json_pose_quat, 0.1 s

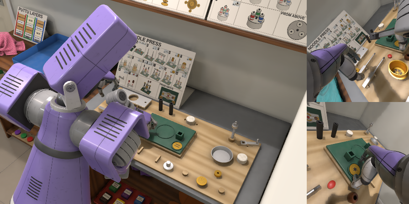R 435 -19 56, 3 -1 -100, 43 -90 2, 31, tips 16 15 108, 16 79 109, 6 44 71, -10 40 63. L 468 196 161, 0 1 -100, -91 42 0, 47, tips 15 -16 124, 24 -78 125, 6 -77 125, -10 -41 66. Base. Camera -414 -585 1100, 65 39 -65, 52 -85 1
{"right": {"position": [0.435, -0.019, 0.056], "rotation": [0.009, 0.975, 0.221, 0.014], "gripper": 0.031, "thumb": [0.016, 0.015, 0.108], "index": [0.016, 0.079, 0.109], "middle": [0.006, 0.044, 0.071], "ring": [-0.010, 0.040, 0.063]}, "left": {"position": [0.468, 0.196, 0.161], "rotation": [0.003, -0.538, 0.843, 0.001], "gripper": 0.047, "thumb": [0.015, -0.016, 0.124], "index": [0.024, -0.078, 0.125], "middle": [0.006, -0.077, 0.125], "ring": [-0.010, -0.041, 0.066]}, "base": [0.000, 0.000, 0.000]}

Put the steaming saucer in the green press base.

{"right": {"position": [0.435, -0.019, 0.067], "rotation": [0.010, 0.975, 0.221, 0.013], "gripper": 0.032, "thumb": [0.015, 0.015, 0.109], "index": [0.015, 0.079, 0.109], "middle": [0.006, 0.044, 0.074], "ring": [-0.010, 0.041, 0.065]}, "left": {"index": [0.024, -0.077, 0.126], "middle": [0.006, -0.078, 0.125]}}
